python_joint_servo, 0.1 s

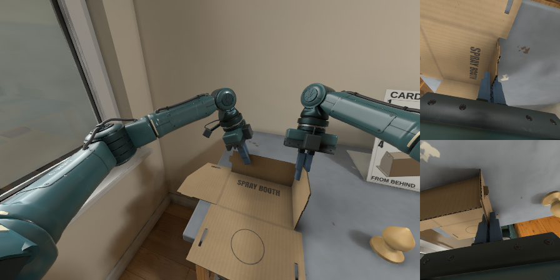R joints 97 10 -94 50 115 -112 45, 506 -84 87, -44 0 -90, -1 -100 1, 2. L joints 83 27 -72 74 98 -84 136, 552 64 68, -1 -44 -90, 100 -1 0, 2. Torso joints 247. Base. Camera 113 31 398, 80 30 -52, 35 -94 0
right.servo_j([1.692, 0.172, -1.637, 0.877, 2.005, -1.955, 0.787])
right.gripper.move(0.002)
left.servo_j([1.445, 0.465, -1.250, 1.299, 1.706, -1.470, 2.376])
left.gripper.move(0.002)
torso.move(0.247)
base.move(0.000, 0.000, 0.000)

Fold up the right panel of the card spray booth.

right.servo_j([1.690, 0.165, -1.633, 0.875, 2.009, -1.948, 0.785])
right.gripper.move(0.000)
left.servo_j([1.443, 0.463, -1.257, 1.318, 1.693, -1.454, 2.401])
left.gripper.move(0.035)
